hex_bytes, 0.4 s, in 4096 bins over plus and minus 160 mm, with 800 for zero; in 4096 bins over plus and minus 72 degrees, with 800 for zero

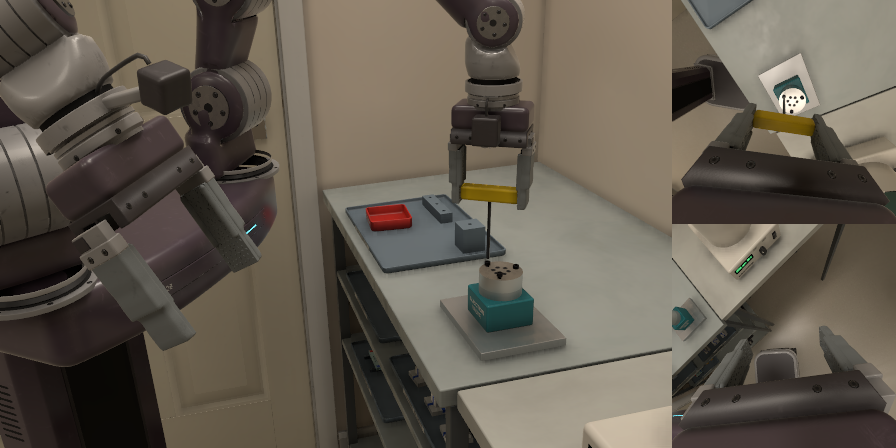R -109 223 433, 48 87 -10, -34 8 -94, 94. L 184 311 824, -1 100 0, 91 1 -41, 75. Base. Camera 503, -3 38 92, 100 7 0

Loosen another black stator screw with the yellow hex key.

8008008008008008000008078078218077FAC4E4EF800800800
